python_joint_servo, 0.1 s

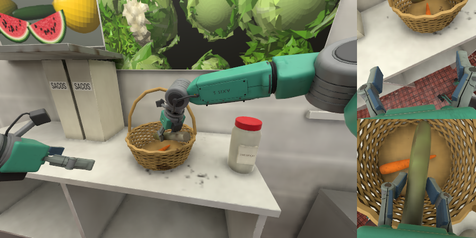R joints 123 13 62 83 105 55 44, 628 -32 1283, 44 18 -88, 38 -93 0, 36. L joints 170 33 13 136 38 7 102, 470 218 1319, 66 -44 -61, -55 -84 0, 116. Torso joints 495. Base. Head -8 20. Camera 137 -10 1540, 93 -13 -35, -14 -99 0
right.servo_j([2.148, 0.223, 1.087, 1.451, 1.833, 0.967, 0.773])
right.gripper.move(0.036)
left.servo_j([2.972, 0.568, 0.235, 2.374, 0.664, 0.122, 1.780])
left.gripper.move(0.116)
torso.move(0.495)
base.move(0.000, 0.000, 0.000)
head.move(-0.140, 0.348)

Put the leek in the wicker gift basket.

right.servo_j([2.111, 0.203, 1.069, 1.426, 1.805, 0.932, 0.780])
right.gripper.move(0.026)
left.servo_j([2.973, 0.569, 0.236, 2.375, 0.665, 0.123, 1.780])
head.move(-0.138, 0.348)
